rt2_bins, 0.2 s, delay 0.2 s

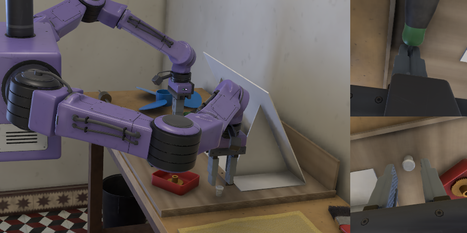R 519 -146 879, -1 0 -100, -100 -6 1, 36. L 555 369 857, -1 0 -100, 7 -100 0, 5. Base. Camera 29 -1315 1486, 28 90 -34, 96 -27 7

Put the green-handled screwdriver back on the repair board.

0 128 128 123 128 128 128 158 128 128 128 128 128 128 254 128 128 128
